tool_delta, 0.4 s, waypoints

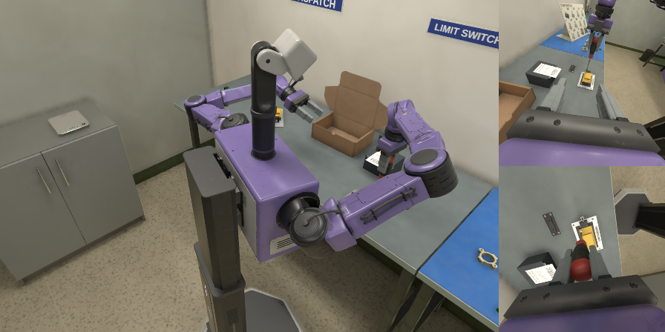R 453 740 913, 0 100 0, -83 0 -55, 30. L 241 682 1169, 70 34 -63, -67 0 -74, 58. Base. Camera 942, -1 62 78, 100 2 0

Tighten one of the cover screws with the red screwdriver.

R501497499500501381490 L500500500 B500500500
